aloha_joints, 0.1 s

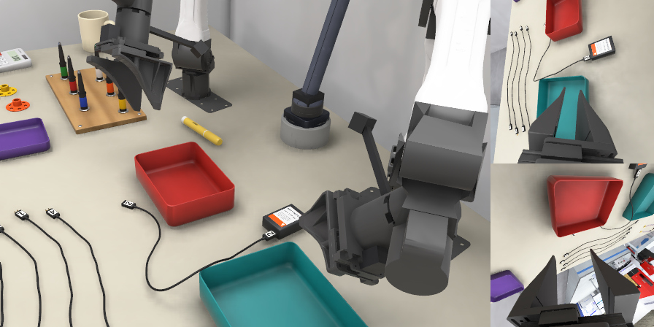R joints 34 -11 117 39 85 35, 312 -84 135, 42 39 -82, -10 92 39, 61. L joints -32 4 117 71 49 22, 295 299 113, 20 -64 -74, -79 34 -51, 24. Camera 728 663 557, -55 -64 -54, -77 64 3
[-0.553, 0.078, 2.042, 1.241, 0.857, 0.380, 0.33, 0.585, -0.194, 2.045, 0.683, 1.477, 0.608, 0.81]

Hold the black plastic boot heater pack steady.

[-0.428, 0.100, 1.976, 1.266, 0.948, 0.326, 0.32, 0.743, -0.079, 1.926, 0.732, 1.527, 0.349, 0.81]
